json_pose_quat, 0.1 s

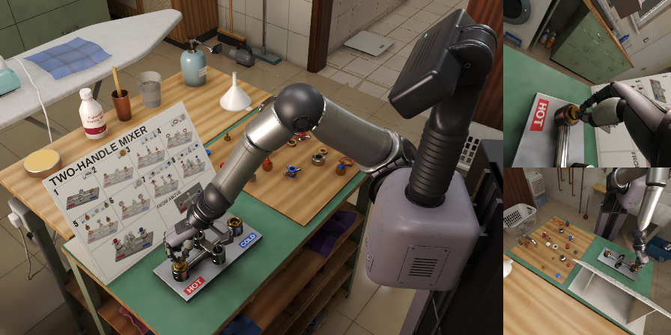R 540 -54 81, 7 3 -100, 93 37 7, 0, tips 13 32 105, 14 48 105, 5 37 58, -9 35 51. Base. Camera 302 625 1000, 7 -74 -67, -100 -9 -1
{"arm": {"position": [0.540, -0.054, 0.081], "rotation": [0.022, 0.561, 0.827, 0.030], "gripper": 0.000, "thumb": [0.013, 0.032, 0.105], "index": [0.014, 0.048, 0.105], "middle": [0.005, 0.037, 0.058], "ring": [-0.009, 0.035, 0.051]}, "base": [0.000, 0.000, 0.000]}

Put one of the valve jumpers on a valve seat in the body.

{"arm": {"position": [0.541, -0.054, 0.078], "rotation": [0.021, 0.561, 0.827, 0.031], "thumb": [0.013, 0.038, 0.103], "index": [0.014, 0.043, 0.104]}}
